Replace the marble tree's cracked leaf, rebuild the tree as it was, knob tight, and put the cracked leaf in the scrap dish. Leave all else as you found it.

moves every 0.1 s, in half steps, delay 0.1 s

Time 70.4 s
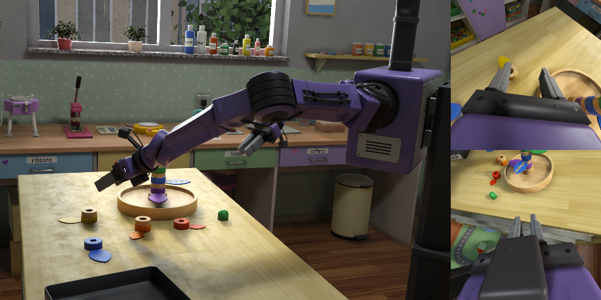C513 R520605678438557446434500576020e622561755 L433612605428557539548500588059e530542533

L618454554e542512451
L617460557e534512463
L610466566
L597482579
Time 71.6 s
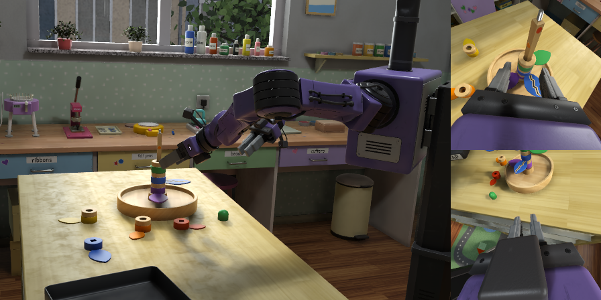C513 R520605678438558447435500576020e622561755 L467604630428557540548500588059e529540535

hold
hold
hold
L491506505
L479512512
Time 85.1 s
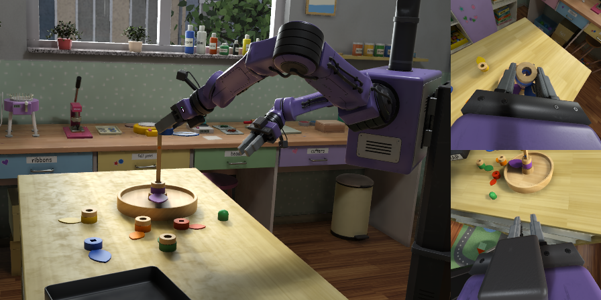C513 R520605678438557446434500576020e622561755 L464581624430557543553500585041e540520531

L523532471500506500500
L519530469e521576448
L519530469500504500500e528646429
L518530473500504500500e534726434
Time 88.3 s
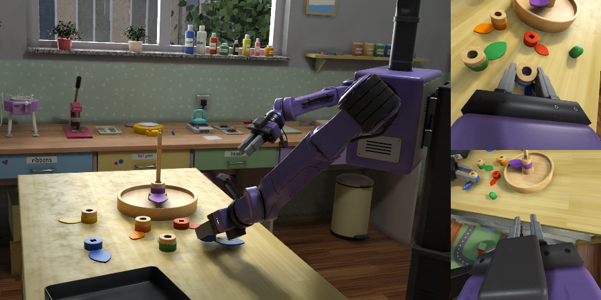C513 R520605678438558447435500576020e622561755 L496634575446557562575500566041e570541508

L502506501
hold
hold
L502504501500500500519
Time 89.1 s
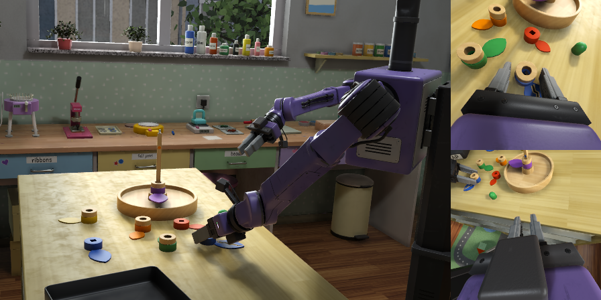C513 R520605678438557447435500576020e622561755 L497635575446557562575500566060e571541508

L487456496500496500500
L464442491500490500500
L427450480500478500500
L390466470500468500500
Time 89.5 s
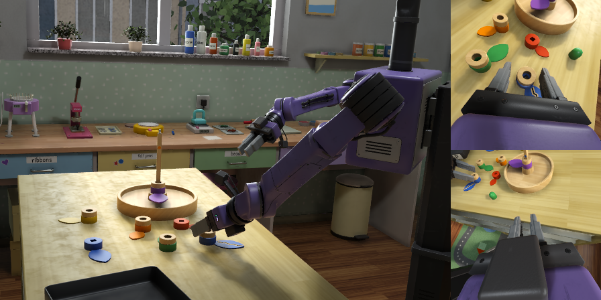C513 R520605678438557447435500576020e622561755 L493628574444558560573500568060e572537508

L363484461500460500500
L350494455500458500500e470584497
L349498454500456500500
L347498454500456500500
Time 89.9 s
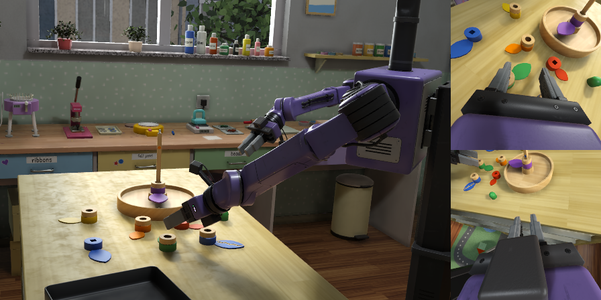C513 R520605678438558447435500576020e622561755 L472625569433558547557500582060e568548508

L347496454500454500500
L347494454500454500500
L353500454497454501500
L364508455497454501500
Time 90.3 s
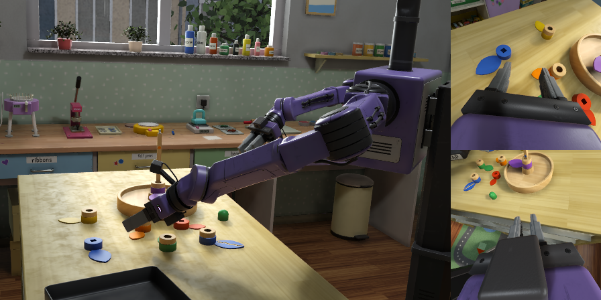C513 R520605678438558447435500576020e622561755 L447624561424558530536499593060e554555513

L392520465499460502500
L432532475499468502500
L468534489499480502500
hold
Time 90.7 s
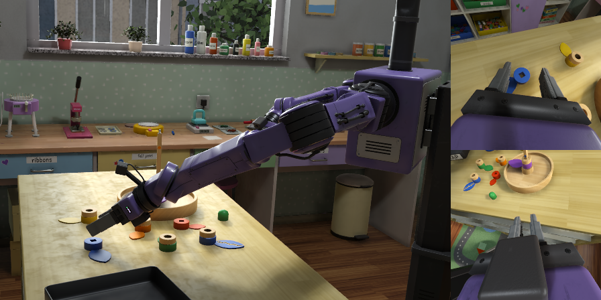C513 R520605678438558447435500576020e622561755 L431627556419558513515499599060e541554522

hold
L501506498
hold
hold
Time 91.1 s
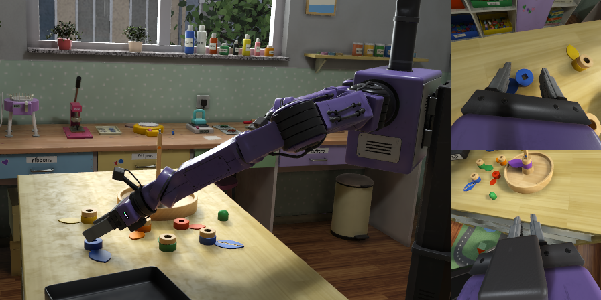C513 R520605678438557447435500576020e622561755 L430629556419557510512500599060e540554522

hold
L499506502
L497514501
L495526502
L495532502
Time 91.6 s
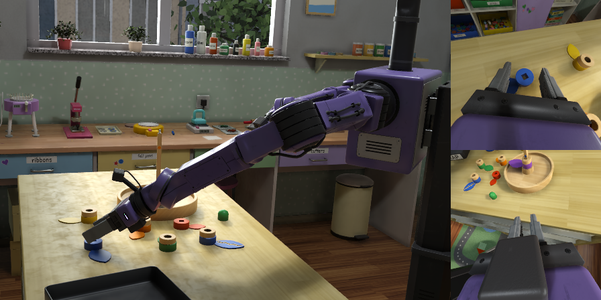C513 R520605678438557447435500576020e622561755 L430631556419557510512500599060e539554523

L496534503e489514513
L498524504e492514507
Le496510503
hold
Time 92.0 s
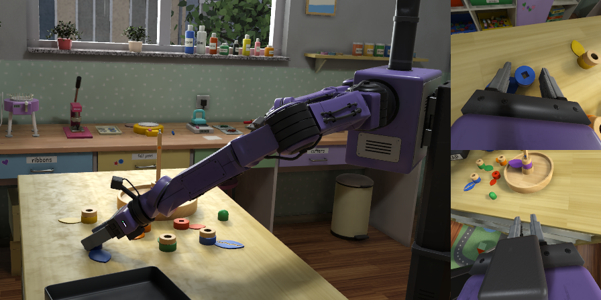C513 R520605678438558447435500576020e622561755 L429635556419557510512500599060e538556525

hold
L500502500500500500460
L501504498500500500460
L501504498500500500460
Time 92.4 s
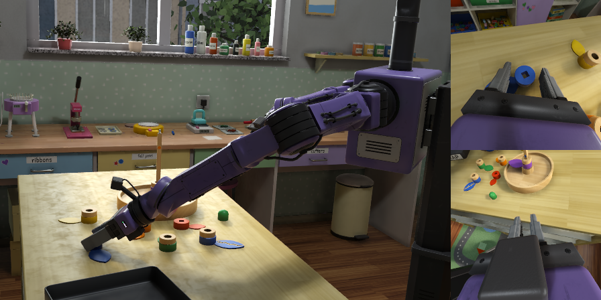C513 R520605678438557447435500576020e622561755 L429635556419557510512500599041e538556525

L500504500500500500490
L500504500500498500490
L500504500500500500490
hold
hold
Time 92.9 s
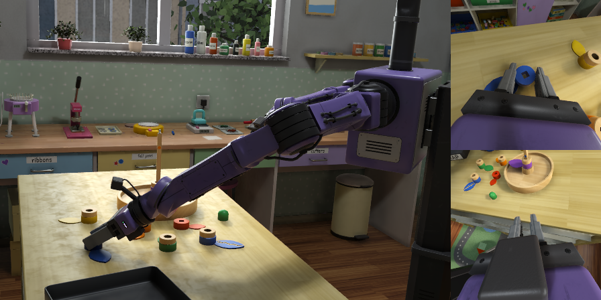C513 R520605678438557447435500576020e622561755 L429635556419557510512500599040e538556525

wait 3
L499488502500498500500
L495474506500494500500
L477464524500484500500
L460468545500474500500
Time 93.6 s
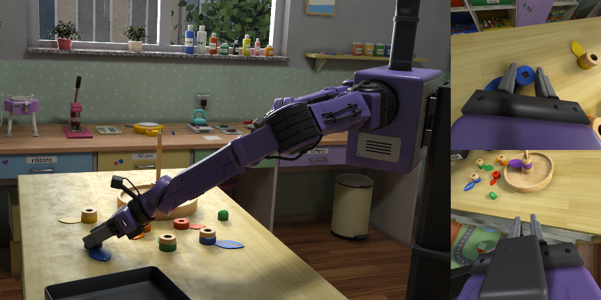C513 R520605678438558447435500576020e622561755 L429632557419557509510500599040e538555525

L442476567500462500500
L433490576498456499500
L441510571500458500500
L455530556500468500500
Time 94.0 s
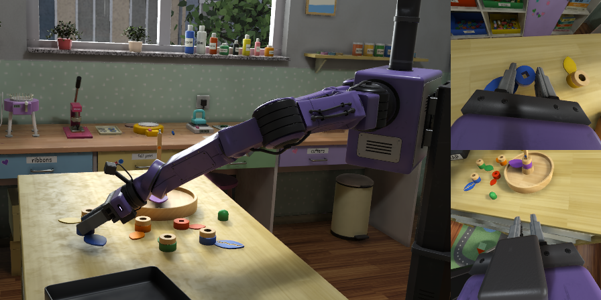C513 R520605678438558447435500576020e622561755 L420629567419558492491500600040e526555538

L475540532500480500500
L488538514e481526539
L498528504
hold
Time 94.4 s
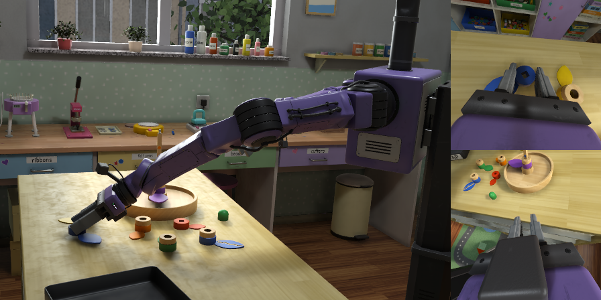C513 R520605678438558447435500576020e622561755 L415634572420558483479500598040e521559547

hold
hold
L501506503500500500520
hold
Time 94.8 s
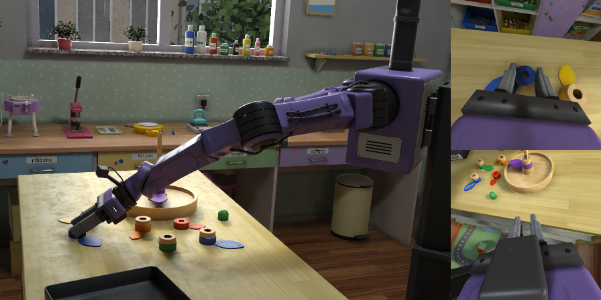C513 R520605678438557447435500576020e622561755 L415635572420558483479500598043e522559547

hold
hold
L500498500
L500484500
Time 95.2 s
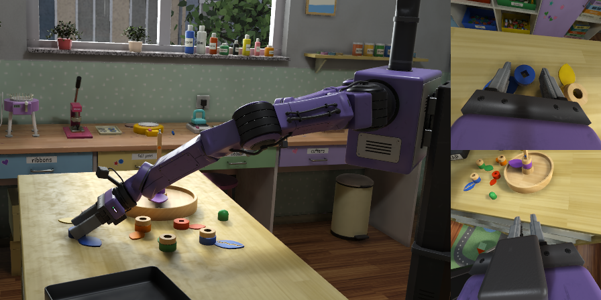C513 R520605678438557447435500576020e622561755 L415635572420558483479500598060e521560548

L500468500
L500452500500506500500
L500446500500516500500
L500462500500528500500
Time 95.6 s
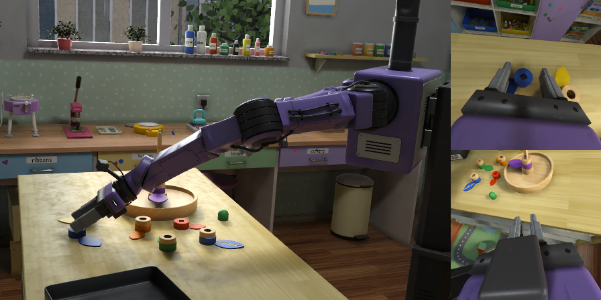C513 R520605678438557446435500576020e622561755 L415629573420558485482500598060e523556544

L500482500500540500500
L500502500500546500500
L500510500502550501500
L502512501502552501500
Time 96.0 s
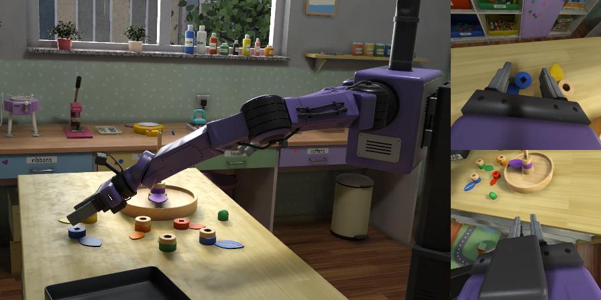C513 R520605678438557446435500576020e622561755 L415627573418558504505500600060e526554539

L504512500500552500500
L505510503500552500500
L505510503500552500500
L504510502502552501500
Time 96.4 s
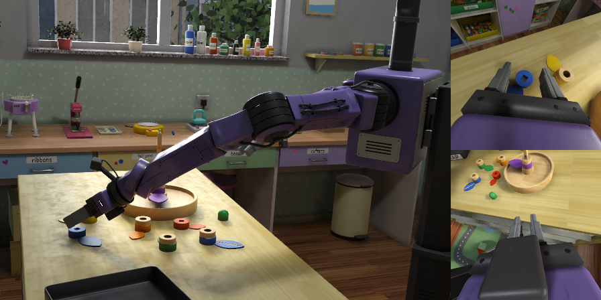C513 R520605678438557447435500576020e622561755 L416628573423558528534500594060e526552538

Re500500500 L505510498502548501500e476482540
L504508500500540500500
L504504500500528500500
L504500502500516500500
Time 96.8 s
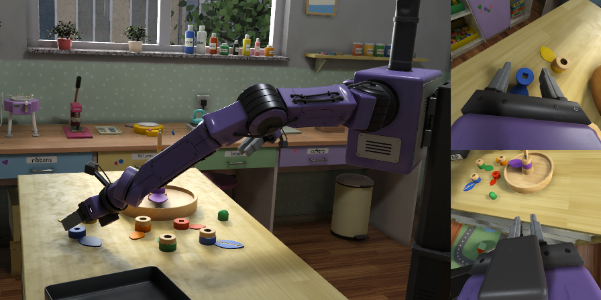C513 R520605678438558447435500576020e622561755 L416630573432557545555500583060e522550544

L502502501
hold
hold
hold
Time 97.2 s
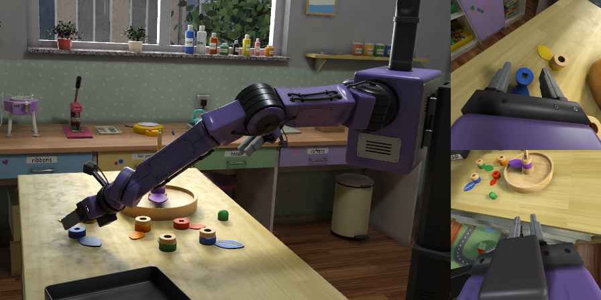C513 R520605678438558447435500576020e622561755 L417629573433557548558500581060e522550545

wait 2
L498514504
L495524506
L494534508
L493534505
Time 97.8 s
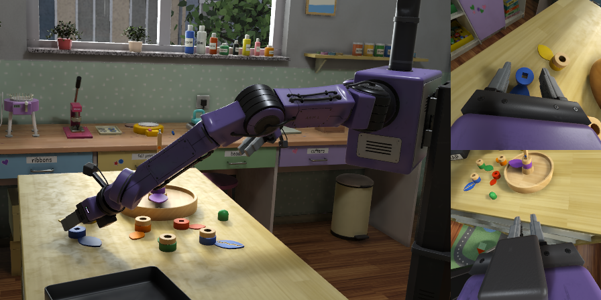C513 R520605678438557447435500576020e622561755 L416631573433557548558500581060e521553547

L496524503
hold
L500504500
hold
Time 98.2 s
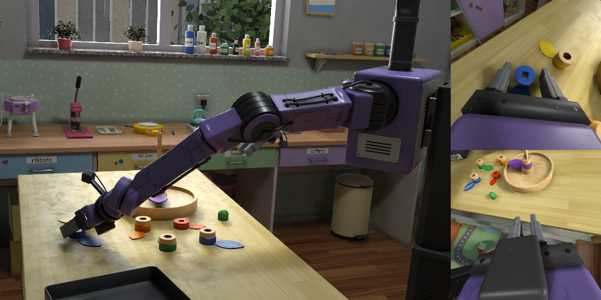C513 R520605678438558447435500576020e622561755 L416635574433557548558500581060e521555548

L500504500500500500460
L500504500500500500460
L500502500500500500460
L500502500500500500490
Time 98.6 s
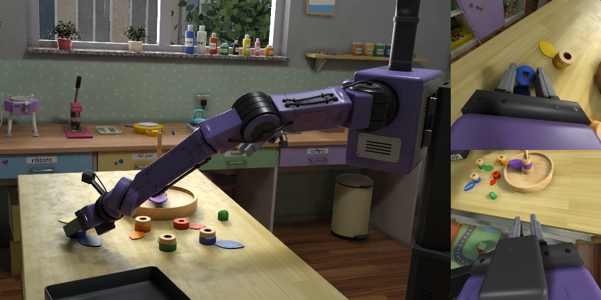C513 R520605678438557447435500576020e622561755 L416635574433557548558500581040e521555549

L500502500500500500490
L500502500500500500490
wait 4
L502486501
L505466503500498500500
L523438516500488500500
L546420534500478500500
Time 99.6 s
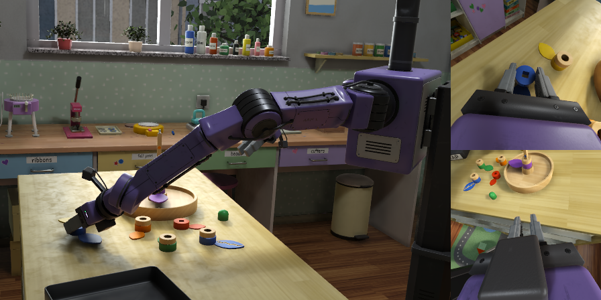C513 R520605678438558447435500576020e622561755 L416631574432557546557500582040e522551546

L568408551500468500500
L582404565501462498500
L586404569501460498500
L586404569501460498500
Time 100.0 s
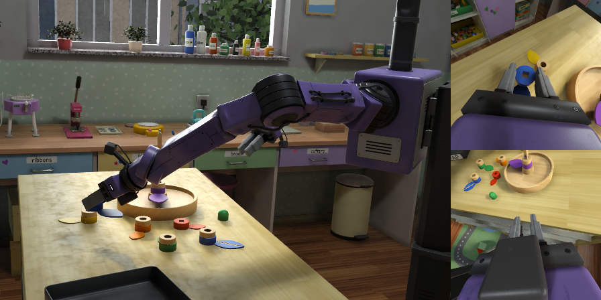C513 R520605678438557446434500576020e622561755 L428615583425558532539500592040e533543530

L585402567500460500500
L586402565500458500500
L587402563499458502500
L589404564499456502500
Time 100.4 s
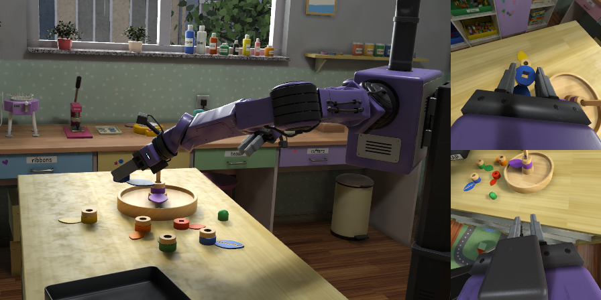C513 R520605678438557446435500576020e622561755 L442599593420558514517499599040e538544524

L589404564500456500500
L587406563500456500500
L585406562498458499500
L583412559498460499500e467412575
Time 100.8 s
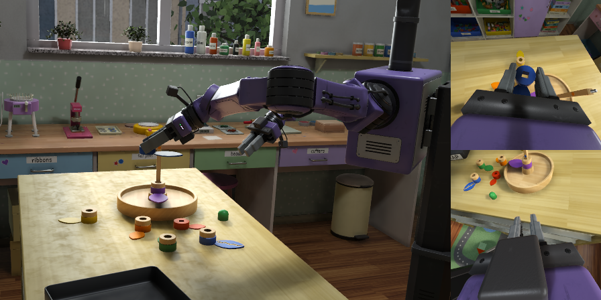C513 R520605678438558447435500576020e622561755 L457583603418557495493499600040e534533531

L569428550498468499500
L551450536500476500500
L530472521500486500500
hold
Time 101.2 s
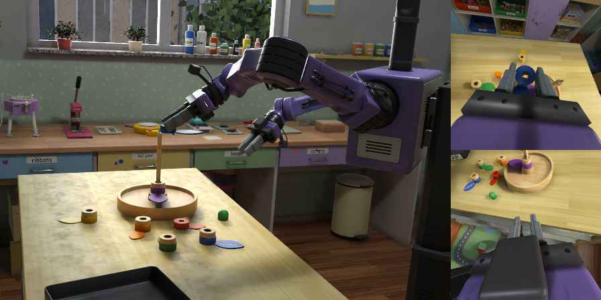C513 R520605678438557446435500576020e622561755 L466573610420557482478500598040e531523541

hold
hold
hold
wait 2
L495502511
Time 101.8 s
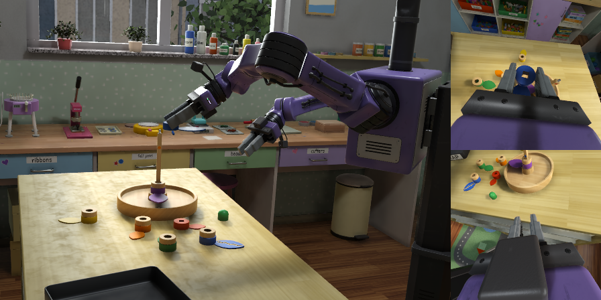C513 R520605678438557447435500576020e622561755 L467572611420557481477500597040e531522542

L489502528
L476502557
L466502583
L457504601500500500500e465476612
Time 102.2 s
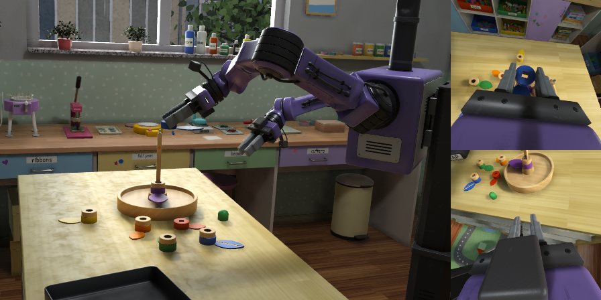C513 R520605678438558447435500576020e622561755 L464573617420557481477500597040e528519550

L457506606e468488611
L466518583500500500500e473502587
L477530556
L489536526
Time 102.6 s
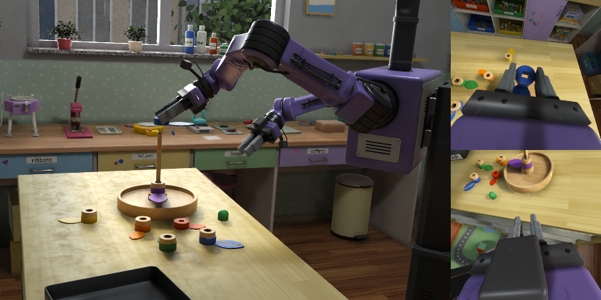C513 R520605678438557447435500576020e622561755 L458575632421557480476500597040e523518566

L496536509
L499534502
L500536500
L500540500
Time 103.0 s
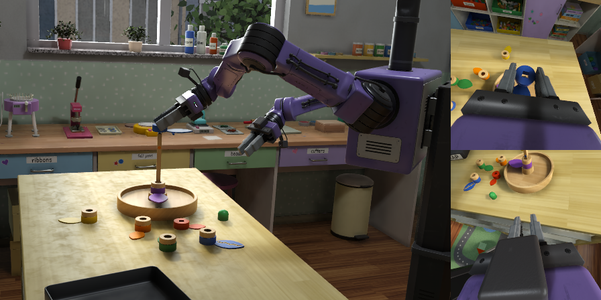C513 R520605678438558447435500576020e622561755 L457580633420557481476500597040e522519569

L500548500
L500574500e486528515
L500600500e480540522
L502624501e477552529
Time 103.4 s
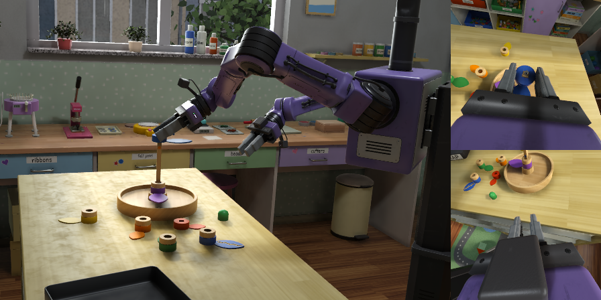C513 R520605678438557447435500576020e622561755 L457590633420557480476500597040e520523571

L502632501e477556533
L502622501e481554535
L501602498e486546529
L503572499e491532518
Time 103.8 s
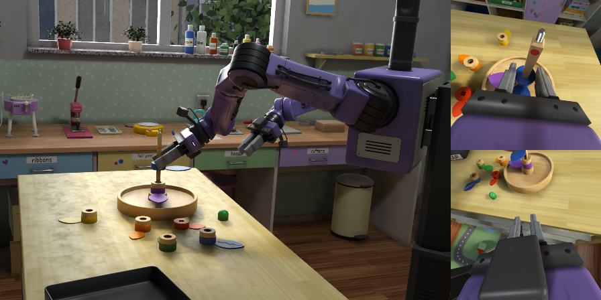C513 R520605678438558447435500576020e622561755 L457610634420557480476500597040e517532577

L503546499
L502524501
L500512500
hold
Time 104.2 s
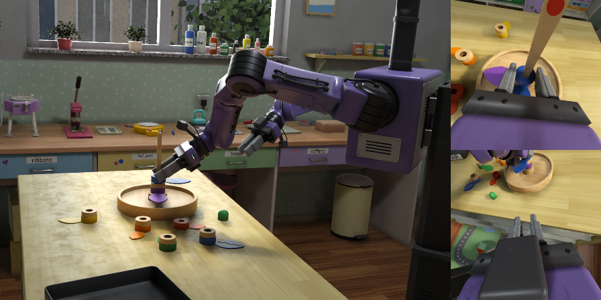C513 R520605678438557447435500576020e622561755 L457616633420557481476500597040e516535579

hold
hold
L500502500500500500520
hold
hold
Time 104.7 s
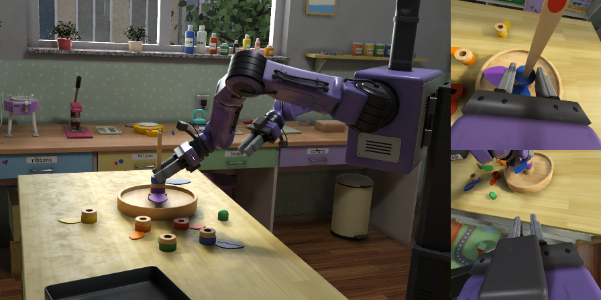C513 R520605678438557447435500576020e622561755 L457616633420557481476500597060e516535579

hold
Le499506493
Le497516483
Le495528473
L506500501
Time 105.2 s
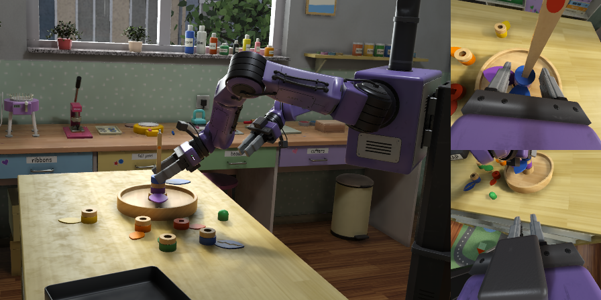C513 R520605678438557446435500576020e622561755 L457616634420557481476500597060e515537577

L521494503
L541488502500502500500
L566480497500508500500
L576480477500518500500
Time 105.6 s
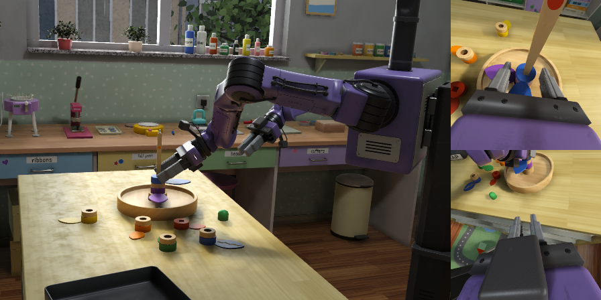C513 R520605678438558447435500576020e622561755 L461615634420558481477500597060e515537574

L570488448500532500500e520482396
L558500419500542500500e534496354
L550508404500546500500e552512327
L549514401500548500500e576532310
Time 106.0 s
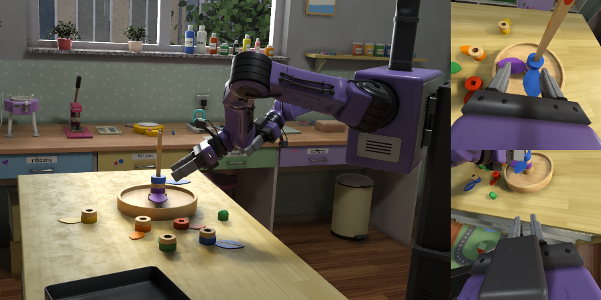C513 R520605678438557446434500576020e622561755 L472613625418557495494500600060e520535555

L550518404500550500500e609566302
L550520408500548500500
L546522420500546500500e680640319
L543522430503542499500e703652359
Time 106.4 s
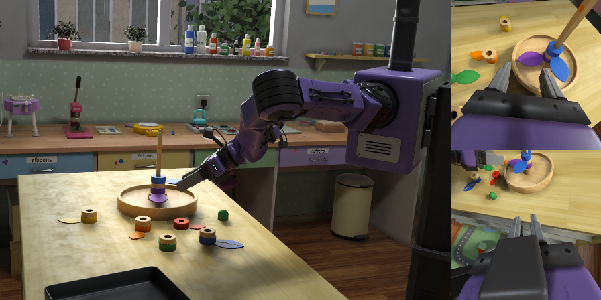C513 R520605678438557446434500576020e622561755 L479615609420558517522500598060e540549522

L541528426502542501500e719638400
L541532413499544502500e714584432
L542532405498546504500e683518454
L543532403499546502500e629450470
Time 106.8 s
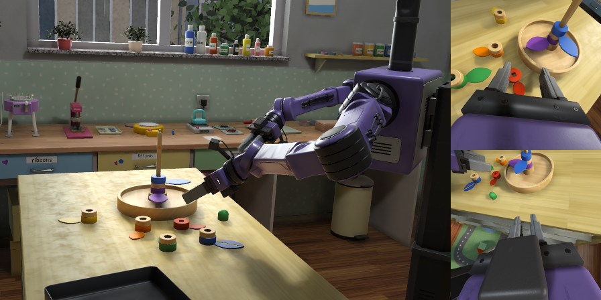C513 R520605678438557446435500576020e622561755 L486620597428559537545499589060e574566508

L542530409501544503500e574408481
L534526421501538503500
L531522433501534503500
L527520446499528502500
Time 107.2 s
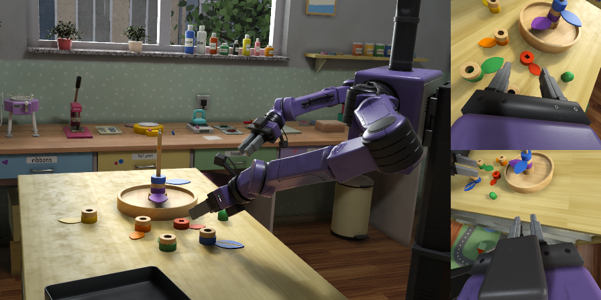C513 R520605678438557446435500576020e622561755 L493624582438558553565500576060e582549506

L524518456500524500500
L518516469500518500500
hold
hold
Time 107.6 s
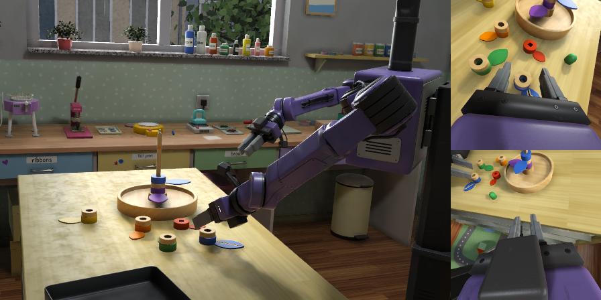C513 R520605678438557447435500576020e622561755 L497626575445558561574500567060e576537508

hold
L502502501
hold
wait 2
L498512504
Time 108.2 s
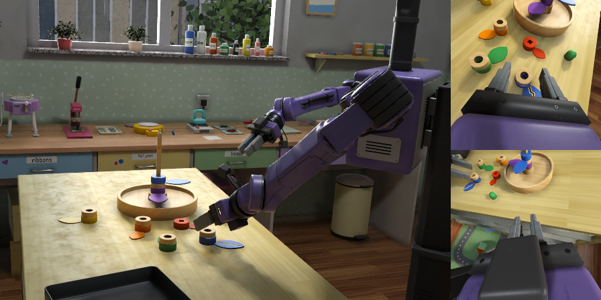C513 R520605678438557447435500576020e622561755 L497627575446558561575500566060e576536508

L496520507500502500500
L496526509
L497526505
L499520502
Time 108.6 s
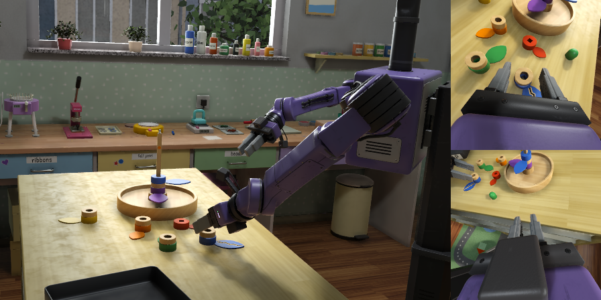C513 R520605678438558447435500576020e622561755 L496630576446557562576500566060e574539507

hold
hold
hold
hold
L499502502500500500460
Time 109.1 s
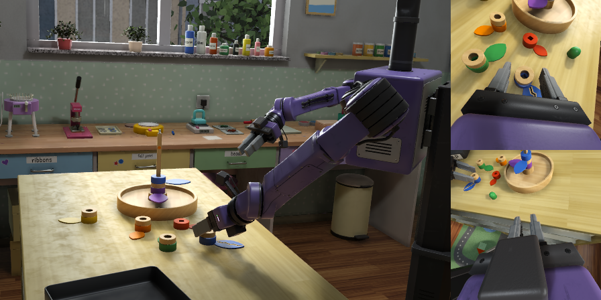C513 R520605678438557447435500576020e622561755 L496631576446558562575500566060e574540507

L499502502500500500460
L500502500500500500460
L500502500500500500490
L500502500500500500490
